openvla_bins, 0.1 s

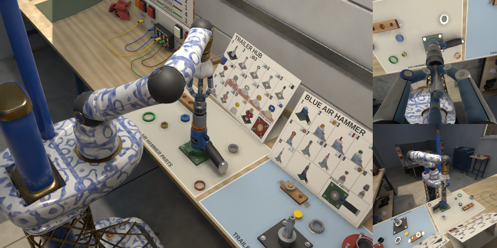R 49 -108 1492, 0 76 65, -7 65 -76, 6, tips 0 -9 145, 11 6 146, -10 6 147. Base. Camera 1231, 0 -73 -68

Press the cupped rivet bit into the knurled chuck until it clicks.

128 129 129 128 128 128 34 128 128 128 128 128 128 128 128 128 128 128 128
